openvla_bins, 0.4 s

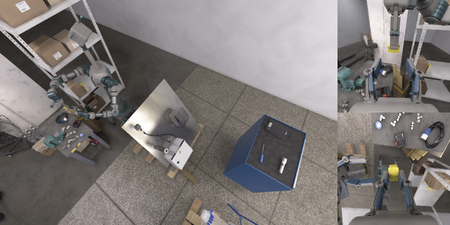R -1207 -76 1747, 4 49 87, -91 -35 23, 24. L -1137 -34 1757, -91 -33 23, 40 -81 43, 62. Base. Camera 1854, -4 -49 -87

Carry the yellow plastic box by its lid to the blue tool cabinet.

128 128 128 128 128 128 37 128 128 128 128 128 128 163 61 127 128
